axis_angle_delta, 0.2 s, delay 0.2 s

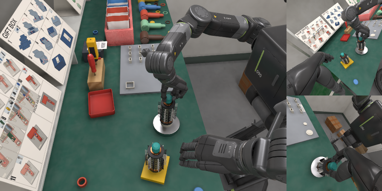R 474 5 190, 21 8 -98, -91 -36 -22, 21, tips 15 28 124, 23 65 125, 6 64 125, -10 43 56, -22 42 51. L 466 339 333, -11 -15 -98, -80 60 0, 96, tips 15 12 123, 21 -106 124, 4 -106 125, -13 -107 122, -28 -104 102. Base. Camera 654 557 840, -10 -67 -74, -98 18 -3

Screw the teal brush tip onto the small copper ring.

right position: 0.2 -0.1 -0.1; rotation: 0.00 -0.01 -1.00 58.0; gripper: 0.7; thumb: 0.2 1.8 -0.5; index: -0.1 -0.8 -0.2; middle: 0.0 -0.7 -0.3; ring: 0.0 -0.1 0.0; little: 0.0 0.0 0.0
left position: 0.1 0.0 0.0
base: 0.0 0.0 0.0
